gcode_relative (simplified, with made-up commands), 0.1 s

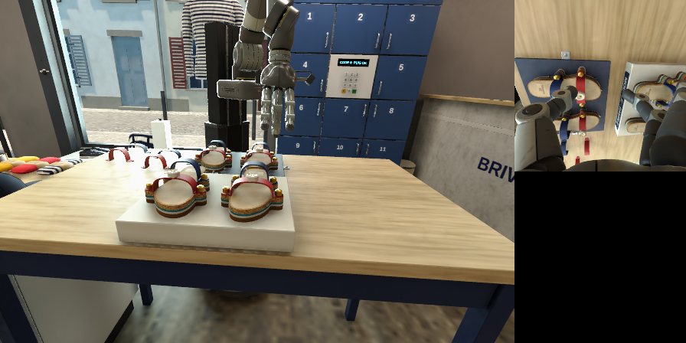R 486 -286 156, 8 -9 -99, 65 -75 12, 80, tips 0 -53 176, 30 125 157, 0 51 178, -30 124 157. Base. Camera 932 -823 284, -65 67 -36, 71 70 3

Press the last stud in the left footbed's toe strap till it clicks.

G91 G1 X-14.6 Y10.5 Z14.7 A1.1 B1.5 C0.1 S113.5
M100 (thumb) 0.0 -8.4 0.0
M100 (middle) 0.0 7.6 0.0
